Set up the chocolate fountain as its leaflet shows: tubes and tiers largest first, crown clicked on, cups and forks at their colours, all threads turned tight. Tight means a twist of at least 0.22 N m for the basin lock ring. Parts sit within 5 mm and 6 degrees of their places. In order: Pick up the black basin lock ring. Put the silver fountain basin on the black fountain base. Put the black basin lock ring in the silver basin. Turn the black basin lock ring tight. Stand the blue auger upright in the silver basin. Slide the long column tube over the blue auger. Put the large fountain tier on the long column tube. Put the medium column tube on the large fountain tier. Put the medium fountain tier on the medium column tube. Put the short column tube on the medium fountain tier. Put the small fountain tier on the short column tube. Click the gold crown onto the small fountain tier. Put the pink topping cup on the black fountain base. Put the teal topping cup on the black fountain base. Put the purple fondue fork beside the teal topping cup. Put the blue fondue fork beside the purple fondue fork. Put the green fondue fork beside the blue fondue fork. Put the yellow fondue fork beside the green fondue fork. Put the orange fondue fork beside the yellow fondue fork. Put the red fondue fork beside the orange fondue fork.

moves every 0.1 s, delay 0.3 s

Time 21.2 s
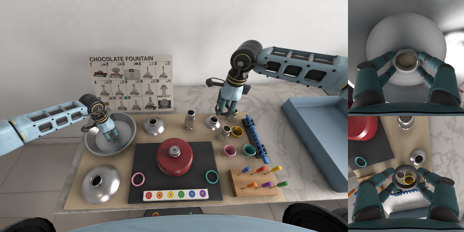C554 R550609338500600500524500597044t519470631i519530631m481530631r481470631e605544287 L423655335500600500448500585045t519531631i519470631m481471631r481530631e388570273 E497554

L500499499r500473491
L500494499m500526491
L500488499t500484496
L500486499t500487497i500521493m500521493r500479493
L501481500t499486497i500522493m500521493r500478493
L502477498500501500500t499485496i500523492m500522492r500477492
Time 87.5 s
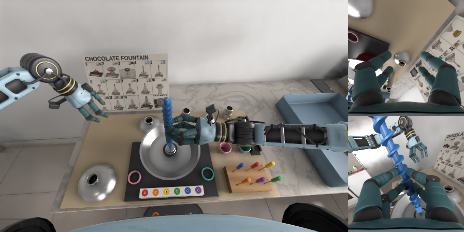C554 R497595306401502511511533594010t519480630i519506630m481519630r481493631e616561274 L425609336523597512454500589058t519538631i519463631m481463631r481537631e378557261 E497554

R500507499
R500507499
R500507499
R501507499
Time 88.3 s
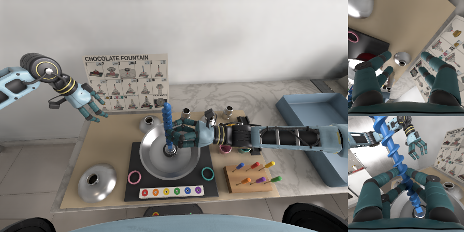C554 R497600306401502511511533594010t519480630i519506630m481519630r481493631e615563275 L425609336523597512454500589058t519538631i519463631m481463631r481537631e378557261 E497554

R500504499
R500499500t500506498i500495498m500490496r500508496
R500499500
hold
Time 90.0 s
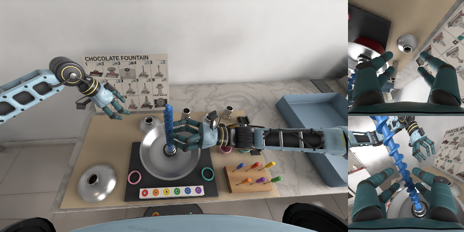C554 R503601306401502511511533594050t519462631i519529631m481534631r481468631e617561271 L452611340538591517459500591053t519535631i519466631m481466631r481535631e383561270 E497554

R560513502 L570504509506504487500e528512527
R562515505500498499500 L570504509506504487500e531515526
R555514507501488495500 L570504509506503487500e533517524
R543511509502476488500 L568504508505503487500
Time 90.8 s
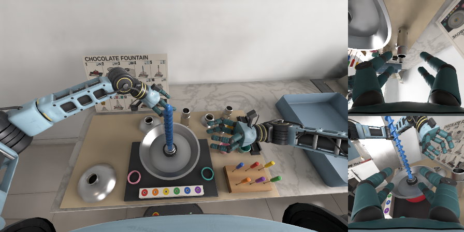C554 R535608308401512491495531595054t519465631i519535631m481535631r481465631e622556261 L498613347563574521468500595054t519535631i519465631m481465631r481535631e403572288 E497554

R509501513515453477500 L522501502
R508501513517453479500
R507501513520453481500 L502499499501500499500
R505501513522453483500
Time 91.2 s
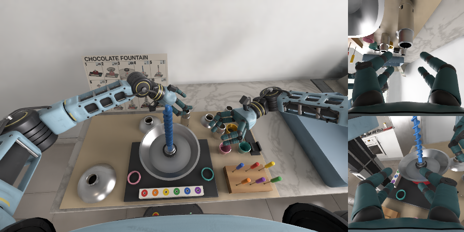C554 R541610311424539448454526585054t519465631i519535631m481535631r481465631e612551279 L512614348570568521470500596054t519535631i519465631m481465631r481535631e411575290 E497554

R504501512524453486500
R503501512525453489500
R503500511526453492500
R503500510527453494500
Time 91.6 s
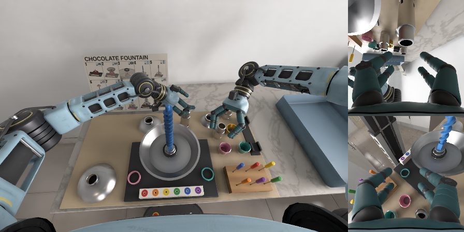C554 R545611315467564431421521557054t519465631i519535631m481535631r481465631e599545292 L513614348571567522470500596054t519535631i519465631m481465631r481535631e412575291 E497554

R503501509528453498500
R503501509528453501500
R504501509527454505500
R505501509527454508500
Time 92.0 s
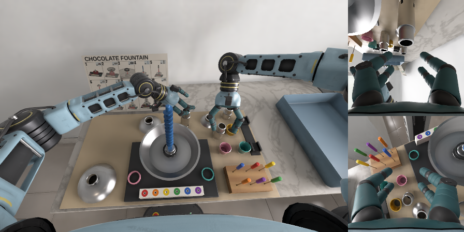C554 R547612319507584447403517515054t519465631i519535631m481535631r481465631e592538295 L513614348571567522471500596054t519535631i519465631m481465631r481535631e412576290 E497554

R506501508526455511500
R506502508524455514500
R507502508522455517500
R507502509520455520500
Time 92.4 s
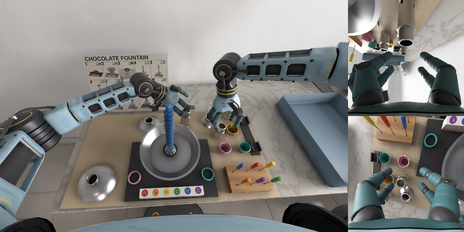C554 R549614323518597483406512467054t519465631i519535631m481535631r481465631e598534291 L513614348571567522471500596054t519535631i519465631m481465631r481535631e412576291 E497554

R508502509517456523500
R509503510515456525500e538524453
R510503510512457526500
R509503511509458527500
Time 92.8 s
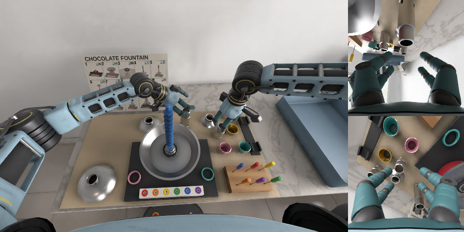C554 R551615327497599511433507426054t519465631i519535631m481535631r481465631e612538278 L513614348571567522471500596054t519535631i519465631m481465631r481535631e412576291 E497554

R509503512506461526500
R508503512504465524500
R506502510502472519500
R504501507500478515500
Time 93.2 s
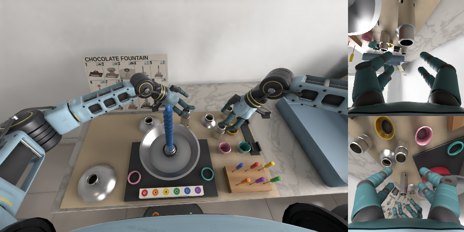C554 R553616331462592511474501403054t519465631i519535631m481535631r481465631e620546267 L513615348571567522470500596054t519535631i519465631m481465631r481535631e412576291 E497554

R502500503500486509500
R500499501500493505500
hold
hold
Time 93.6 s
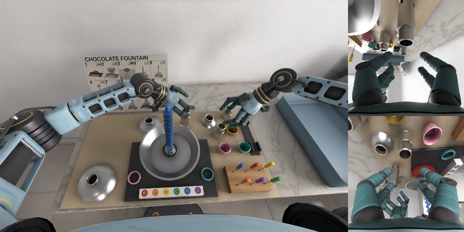C554 R555617333444583498502500400054t519465631i519535631m481535631r481465631e619549268 L513615348571567522470500596054t519535631i519465631m481465631r481535631e412576291 E497554

hold
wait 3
R498499499 L498499499
R497499499
hold
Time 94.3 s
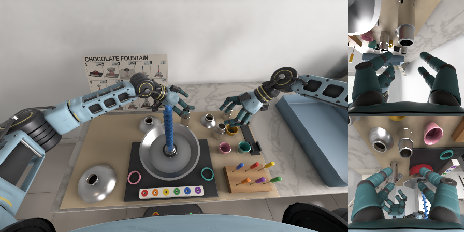C554 R555617333443582497504500400054t519465631i519535631m481535631r481465631e619549269 L513615348571567522470500596054t519535631i519465631m481465631r481535631e412576291 E497554

hold
hold
hold
L501507499
L504514500500500499500
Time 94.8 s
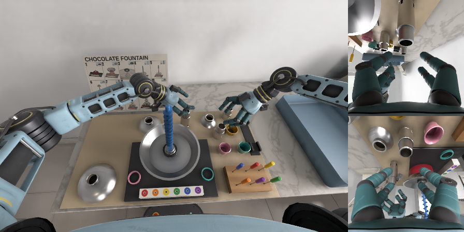C554 R554617333443582497504500400054t519465631i519535631m481535631r481465631e619549269 L513614348571567522470500596054t519535631i519465631m481465631r481535631e412576291 E497554

L506520501
L506522501
L505522501
L505521500
L503514500
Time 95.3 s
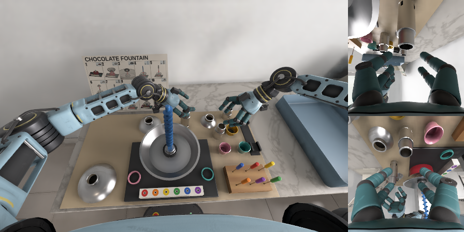C554 R554617333443582497504500400054t519465631i519535631m481535631r481465631e619549269 L514619349571567522471500596054t519535631i519465631m481465631r481535631e414578290 E497554

hold
L500502499
hold
hold
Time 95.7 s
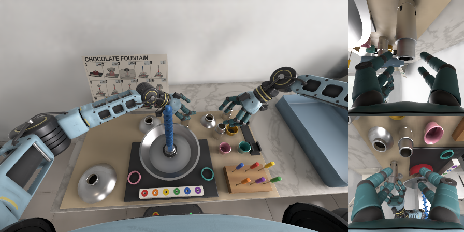C554 R554617333443582497504500400054t519465631i519535631m481535631r481465631e619549269 L516625349571567522471500596054t519535631i519465631m481465631r481535631e416581290 E497554

Lt500494500i500506500m500506500r500494500
Lt500488500i500512500m500512500r500488500
Lt500488500i500512500m500512500r500488500
Lt500488500i500512500m500513500r500488500
Lt500498500i500504499m500504499r500496499
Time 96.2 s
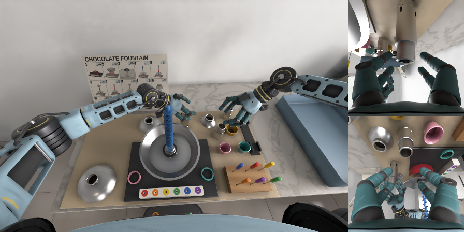C554 R554617333443582497504500400054t519465631i519535631m481535631r481465631e619549269 L516626349571567522471500596049t519532631i519468631m481468631r481533631e416581290 E497554

Lt500495498i500510497m500509497r500492497
Lt500490496i500518493m500514494r500487494
Lt500488496i500520493m500515494r500485495
L499498498t500486496i500521493m500513495r500487496
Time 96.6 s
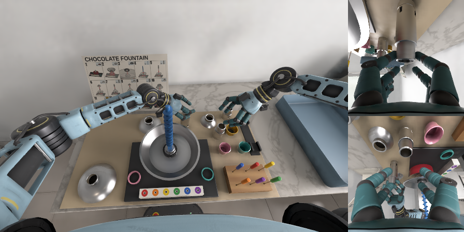C554 R554617333443582497504500400054t519465631i519535631m481535631r481465631e619549269 L516626349571567522471500596033t519524631i519475632m481480631r481521631e417581290 E497554

L499490498m500507497r500493498
L499481498m500503499
L499473498i500521493
L498468497
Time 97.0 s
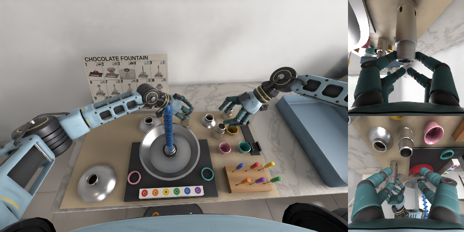C554 R554617333443582497504500400054t519465631i519535631m481535631r481465631e618549269 L516626349571567522470500596031t519523630i519476631m481494625r481507626e416581290 E497554

L497460496500501500500
L497452495500502500500
L497443493500504500500
L497437492500504500500
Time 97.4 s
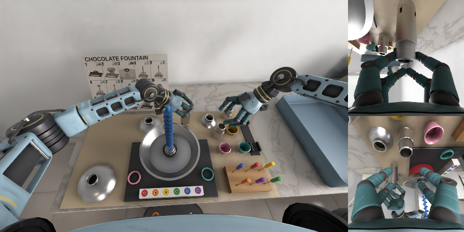C554 R554617333443582497504500400054t519465631i519535631m481535631r481465631e619549269 L516618349571567522470500596031t519523630i519476631m481494626r481507626e414577291 E497554

L496433491500504500500
L496431491500505500500
L496431490500505500500
L496430490500505500500
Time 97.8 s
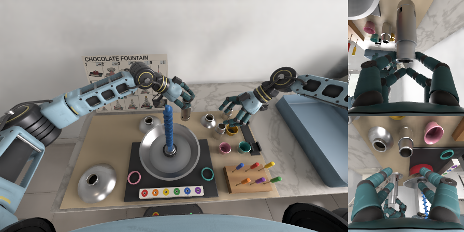C554 R554617333443582497504500400054t519465631i519535631m481535631r481465631e619549269 L515599347572567520474500596031t519523630i519476631m481494626r481507626e412569293 E497554

L496430489500504499500
L495430488500504499500
L494431485500504500500
L492432482500505500500
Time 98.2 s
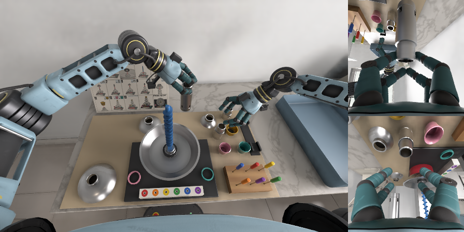C554 R554617333443582497504500400054t519465631i519535631m481535631r481465631e619549269 L514577344572567516478500598031t519523630i519476631m481494626r481507626e412559295 E497554

L490434477500505500500
L488437472500505500500
L485441465500505500500
L482447459500506499500
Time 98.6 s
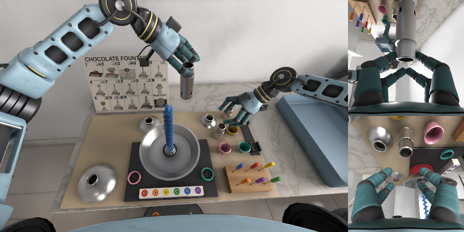C554 R554617333443582497504500400054t519465631i519535631m481535631r481465631e619549269 L512554340573567513483499598031t519523630i519476631m481494626r481507626e413549296 E497554

L480454453499505499500
L478463448499505500500
L478475447499505500500e480490487
L479487450500505500500e476497485
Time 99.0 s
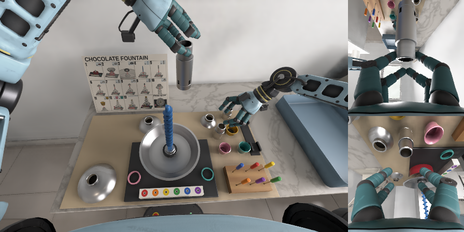C554 R554617333442582497504500400054t519465631i519535631m481535631r481465631e618549269 L507536329574567509488499599031t519523630i519476631m481494626r481507626e410542294 E497554

L482499458500505500500
L486507468
L491508480
hold
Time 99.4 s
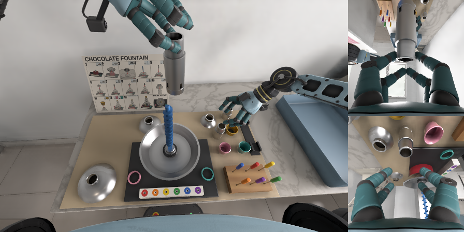C554 R554617333443582497504500400054t519465631i519535631m481535631r481465631e619549269 L501528312575566506493499600031t519523630i519476631m481494626r481507626e402539290 E497554

hold
hold
hold
L499507499499501502500
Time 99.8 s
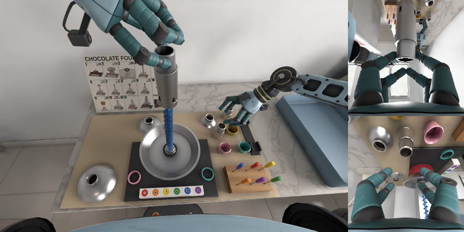C554 R554616334443582497504500400054t519465631i519535631m481535631r481465631e619549269 L498530306575566504495499600031t519523630i519476631m481494626r481507626e399541288 E497554

L500516500498501503500
L500531500
L500543500499500502500
L499552499
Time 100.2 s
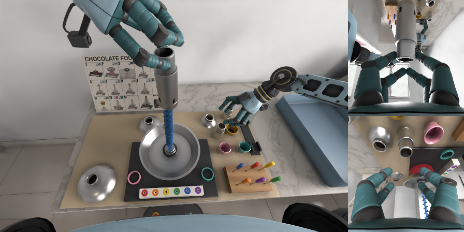C554 R554616333443582497504500400054t519465631i519535631m481535631r481465631e619549269 L498531306574567503496500600031t519523630i519476631m481494626r481507626e399542288 E497554

L498556498
L498557498
L498558498
L499558498
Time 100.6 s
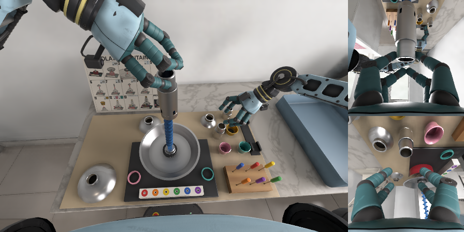C554 R554616333443582497504500400054t519465631i519535631m481535631r481465631e619549269 L498546306573569502496501600031t519523630i519476631m481494626r481507626e396549286 E497554

L499558498
L498558498
L498557497
L498556497
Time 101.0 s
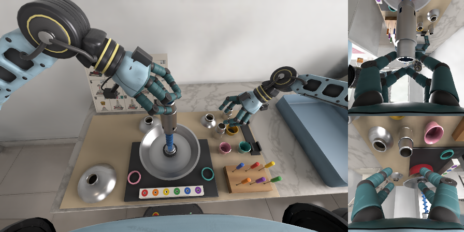C554 R554616333443582497504500400054t519465631i519535631m481535631r481465631e619549269 L498565307573569502496501600031t519523630i519476631m481494626r481507626e392559281 E497554

L499554497
L499548498
L499539498
L499524498
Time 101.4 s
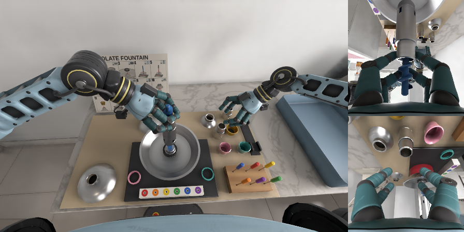C554 R554616334443582497504500400054t519465631i519535631m481535631r481465631e619549269 L498585306573569502496501600031t519523630i519476631m481494626r481507626e389567277 E497554

hold
hold
L499500499
hold
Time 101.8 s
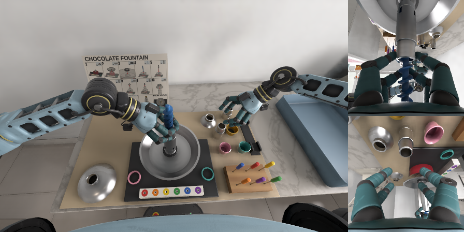C554 R554616334443582497504500400054t519465631i519535631m481535631r481465631e619549269 L498597306573569502496501600031t519523630i519476631m481494626r481507626e389571275 E497554

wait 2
L499499500501500498500
L499500501
L499502500501500498500
L500505499
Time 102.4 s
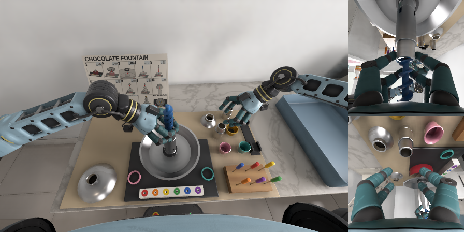C554 R554616334443582497504500400054t519465631i519535631m481535631r481465631e619549269 L498597306573569502496501600031t519523630i519476631m481494626r481507626e389571274 E497554

L500506499
L500507499
L499506499
L499506499
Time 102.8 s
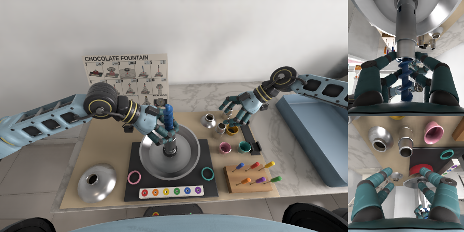C554 R554616334443582497504500400054t519465631i519535631m481535631r481465631e619549269 L498599307574567503496501600031t519523630i519476631m481494626r481507626e388572274 E497554

L499506499
L499506499
hold
L499498499
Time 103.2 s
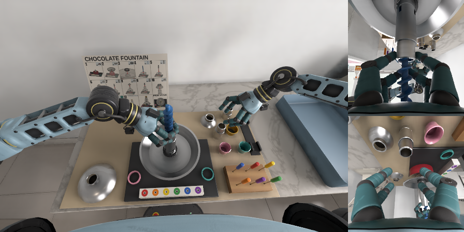C554 R554616334443582497504500400054t519465631i519535631m481535631r481465631e619549269 L498601307574567503496501600030t519523630i519476631m481494626r481507626e388572273 E497554

hold
hold
L500499499
hold
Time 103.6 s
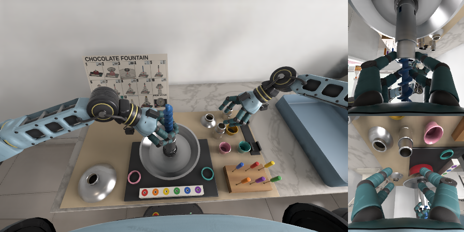C554 R554617334443582497504500400054t519465631i519535631m481535631r481465631e619549270 L498601307574567503496501600030t519523630i519476631m481494626r481507626e388572273 E497554

hold
hold
Lt500494499i500511497m500501500r500499500
L498499499t499500500i500500499m500499500r500499500
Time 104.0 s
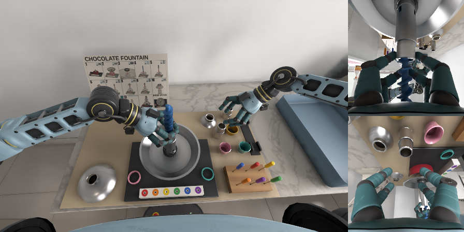C554 R554616334443582497504500400054t519465631i519535631m481535631r481465631e619549269 L498601307574567503496501600030t519523630i519476631m481494626r481507626e388572273 E497554

Lt500502500i500498500m500498500r500502500
L497498499t500504500i500496500m500496500r500504500
L492492499t500511500i500491500m500483503r500517503
L484486498t500517500i500482499m500473504r500527504
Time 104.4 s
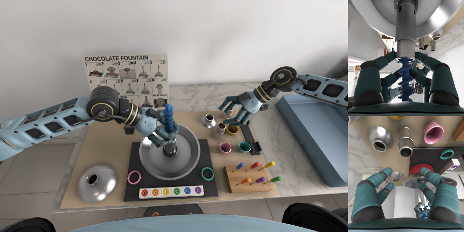C554 R554616334443582497504500400054t519465631i519535631m481535631r481465631e619549269 L498601307574567503496501600034t518524631i519474631m481493626r481508626e388572273 E497554

L475481497t500512500i500488500m500474504r500525504
L467481495500502500500m500482502r500518502
L459492491500510500500i500499500m500490501r500510501
L453506487500519500500
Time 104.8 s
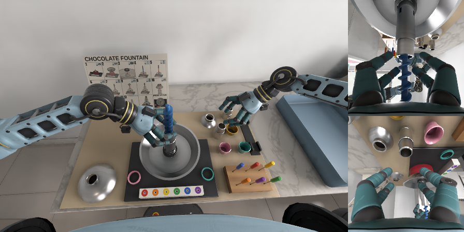C554 R554616334443582497504500400054t519465631i519535631m481535631r481465631e619549269 L494597306574567503496500600062t518539631i519461631m481471630r481530630e385570270 E497554

L447520484500526500500
L444527481500530499500m500498500
L443531480500532499500r500501500
L442533479500533500500
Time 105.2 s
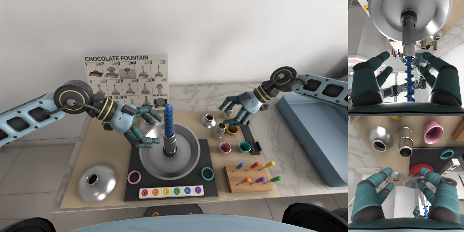C554 R554616334443582498504500400054t519465631i519535631m481535631r481465631e619549270 L479598303573568491512500599064t519540631i519460631m481461631r481539631e379567261 E497554

L442535478499533500500
L442535478499533500500
L442535478499533500500
L442534478500533501500
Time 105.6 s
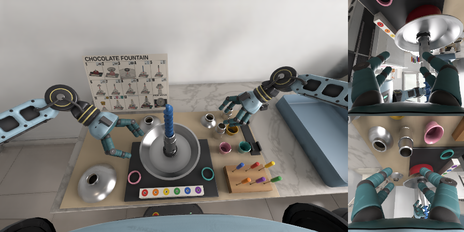C554 R554616334443582497504500400054t519465631i519535631m481535631r481465631e619549269 L460608296566567467546499589064t519540631i519460631m481460631r481540631e376566255 E497554

L442535478500533501500
L443534478500533501500
L447532479499531501500
L453529481499528501500
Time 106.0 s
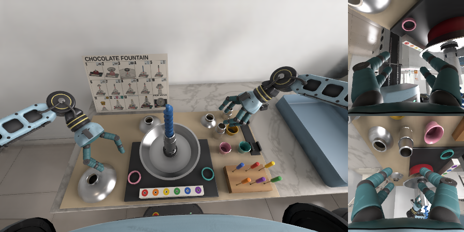C554 R554616334443582498504500400054t519465631i519535631m481535631r481465631e619549269 L441620289550567445575499567064t519540631i519460631m481460631r481540631e377568254 E497554

L461524484500524501500
L469519487500519501500
L481512491500512501500
L490506495
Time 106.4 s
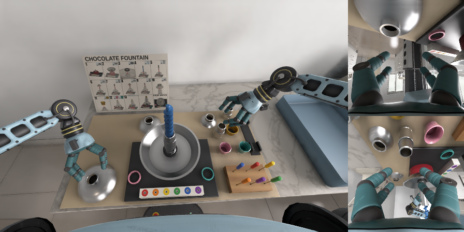C554 R554616334443582498504500400054t519465631i519535631m481535631r481465631e619549269 L424630283530567432592499540064t519540631i519460631m481460631r481540631e377570254 E497554

hold
hold
hold
hold
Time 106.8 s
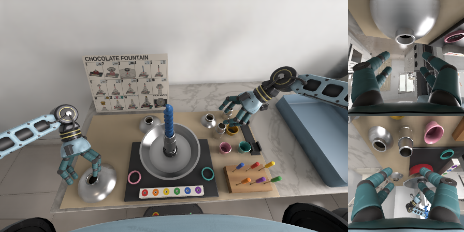C554 R554616334443582497504500400054t519465631i519535631m481535631r481465631e619549269 L419633281523567429595499530064t519540631i519460631m481460631r481540631e377570254 E497554

hold
hold
L501500499
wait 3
L500507498
L501514496500501500500
L501519495
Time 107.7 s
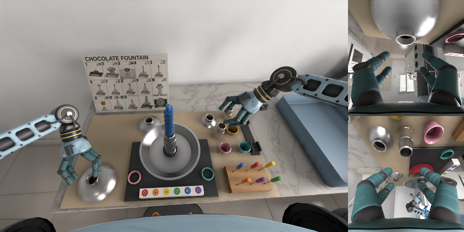C554 R554616334443582497504500400054t519465631i519535631m481535631r481465631e619549269 L419633281522567429595500530064t519540631i519460631m481460631r481540631e377570254 E497554

L501520495
L501521494
L501519494
L501513495
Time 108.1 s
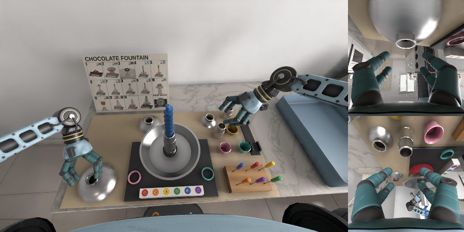C554 R554616334443582497504500400054t519465631i519535631m481535631r481465631e619549269 L419637280522567429596500529064t519540631i519460631m481460631r481540631e378572254 E497554

L501507497
hold
hold
hold
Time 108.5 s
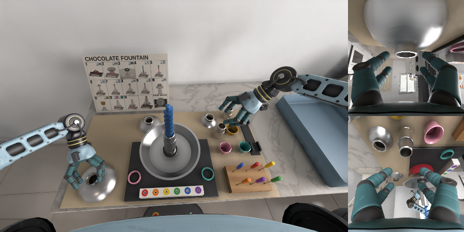C554 R554616334443582497504500400054t519465631i519535631m481535631r481465631e619549269 L420643279522567429596500529064t519540631i519460631m481460631r481540631e379574255 E497554

Lt500494500i500506500m500506500r500494500
Lt500488500i500512500m500512500r500488500
Lt500488500i500512500m500512500r500488500
Lt500488500i500512500m500512500r500488500
Lt500498500i500502500m500501500r500498500
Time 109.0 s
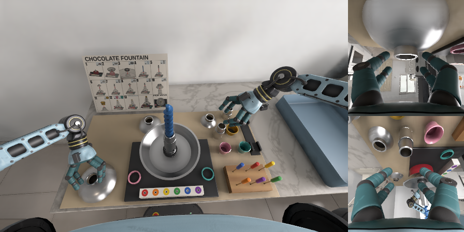C554 R554616334443582497504500400054t519465631i519535631m481535631r481465631e619549269 L420643279522567429596500529059t519537631i519462631m481462631r481538631e379574254 E497554

Lt500496499i500508498m500506499r500493498
Lt500491497i500516496m500512496r500487496
Lt500487497i500521495m500517495r500483495
L500498499t500488497i500520495
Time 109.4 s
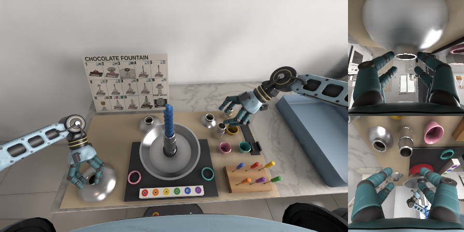C554 R554616334443582497504500400054t519465631i519535631m481535631r481465631e619549269 L420643279522567429596500529043t519529631i519469631m481473631r481527631e379574254 E497554

L500490499t500485496i500523494m500510497r500490497
L501481499r500495499
L504474499500499500500
L508468499
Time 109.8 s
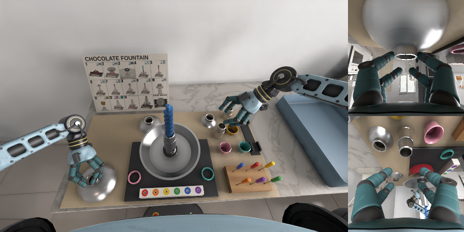C554 R554616334443582497504500400054t519465631i519535631m481535631r481465631e619549269 L420643279522567429596500529041t519528631i519471631m481488627r481511627e379574254 E497554

L515462499500497500500
L523457498500496500500e496486500
L530451497499495500500
L535445497499495500500
